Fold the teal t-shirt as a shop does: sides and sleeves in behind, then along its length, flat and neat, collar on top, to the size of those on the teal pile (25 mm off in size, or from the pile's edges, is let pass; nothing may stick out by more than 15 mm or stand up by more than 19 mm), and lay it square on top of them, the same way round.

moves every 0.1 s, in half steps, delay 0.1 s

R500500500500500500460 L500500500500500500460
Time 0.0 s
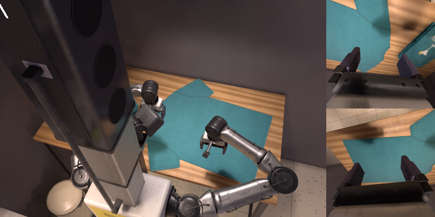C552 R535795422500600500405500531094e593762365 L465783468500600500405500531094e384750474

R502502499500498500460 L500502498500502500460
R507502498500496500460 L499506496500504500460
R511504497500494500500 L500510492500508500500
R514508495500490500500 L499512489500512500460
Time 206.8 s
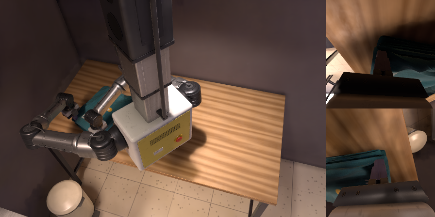C552 R383841476500600500440500420000e439773532 L338841510500600500560500580000e325768434

hold
L500506498
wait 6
R502506499500498500500 L499506498500498500500
hold
hold
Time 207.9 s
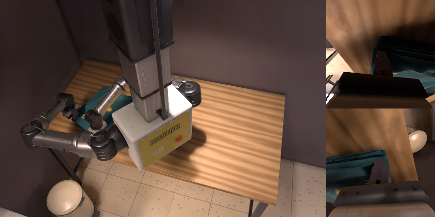C552 R383841476500600500440500420000e439773532 L337842511500600500560500580000e325769434

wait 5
R500504498 L500504498
R502498499 L500498498
R502492500 L500492498
R500484500 L500484498
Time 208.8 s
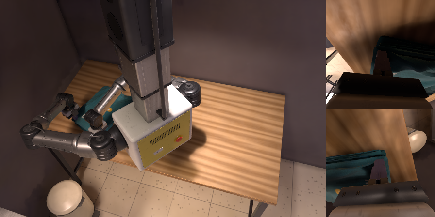C552 R383841476500600500440500420000e439773532 L337841510500600500559500580000e325768434

R500476500 L500476500
R500472500 L500472502
R502472500e499478504 L501472502
R502474500 L502472500
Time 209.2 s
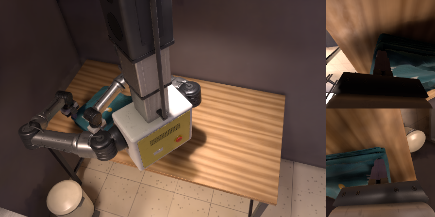C552 R383836476500600500440500420000e439771533 L338836510500600500559500580000e324766433

R500474502 L500474500
R500474500 L500476500
R502476500 L500474500
R501480502 L500478500
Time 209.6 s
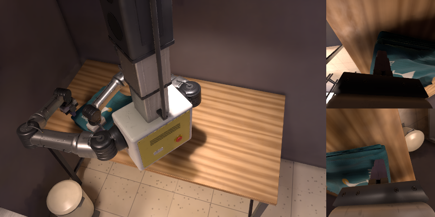C552 R384830476500600500440500420000e439767534 L338830511500600500560500580000e324764433

R500486502 L500486500
R500492500 L500494500
hold
hold
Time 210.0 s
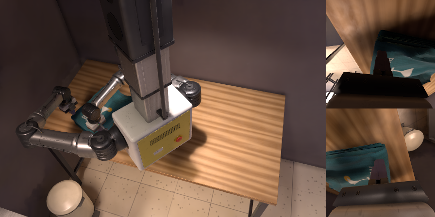C552 R384827476500600500440500420000e439765534 L338827511500600500559500580000e324762432

hold
R501500502502500500538 L503498503500500500538
R502498507 L505498505
R507498512 L508496510
R510496517 L511494515
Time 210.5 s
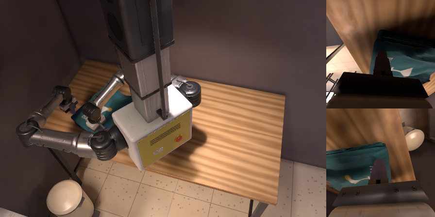C552 R384827477500600500440500420000e439764535 L338827511500600500559500580000e324762433

R513496522 L516494518
R516496527 L519496521
R518496527 L521498524e509496529
R518498527 L523498524e509492529
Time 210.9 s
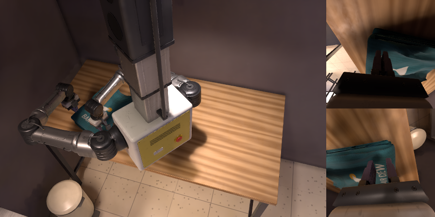C552 R387826482500600500441500420033e443764539 L342826516500600500559500580009e325762437

R518500529500502500500 L521498524
R518500529e523494522 L521502524
R519504530500500500500e525494523 L522506526
R521510530e527500523 L524510527
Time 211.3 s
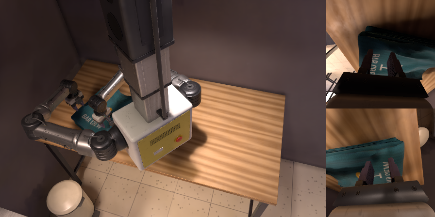C552 R391826488499600500440500420038e448763544 L347826521500600500559500580038e327761443

R522514528e526506521 L521514524
R517516523e519504515 L516518518
R511522515 L509522513
R506526508 L504526507
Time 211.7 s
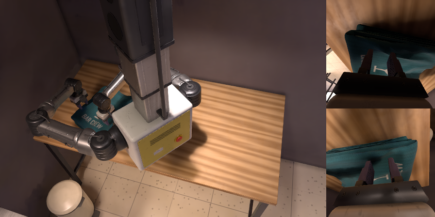C552 R395829494500600500440500420038e453763548 L351829526500600500559500580038e330763449

R503532503 L501532504500502502500
R503534503 L499534504
R504534499 L497532503500500500500
R502532499 L495530503
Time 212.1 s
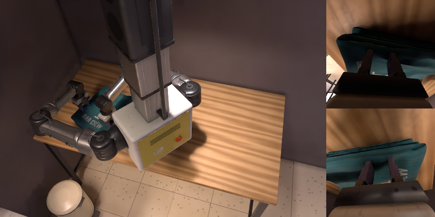C552 R396836495500600500440500420038e454767548 L351836527499600500560501580038e331767451

R503526497 L495524503
R503520497 L495518503
R502514499 L498514501
R502510499 L498512500
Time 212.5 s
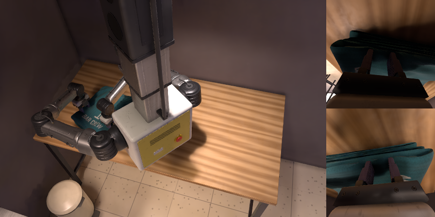C552 R397841495500600500440500420038e454771548 L350841528500600500560500580038e332770452

hold
L500506498
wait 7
R503502497 L500502498
R503498497499500498500 L500496498
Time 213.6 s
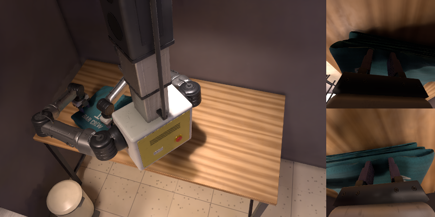C552 R397841495499600501440500420038e454771548 L350841528500600500560500580038e332770452

R502488499 L500486498
R500478498 L500478498
R500470500 L500468500
R500464502 L500462500
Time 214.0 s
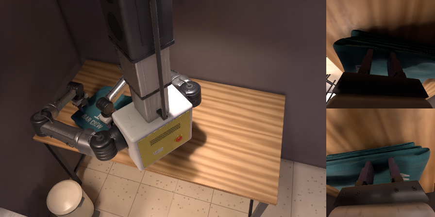C552 R397838494500600500440500420038e454770548 L350837528500600500560500580038e332769452

R501462502e502470507 L501460502
R503460505 L505460505
R506462508 L506462508
R508464510 L507462512e503476511
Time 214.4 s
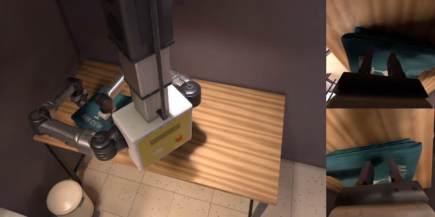C552 R398829495500600500440500420038e455764549 L350829529500600500560500580038e331765451

R508464510 L509464513e505476514
R507464512 L509466513
R511468515 L511468513
R513470516 L515468516
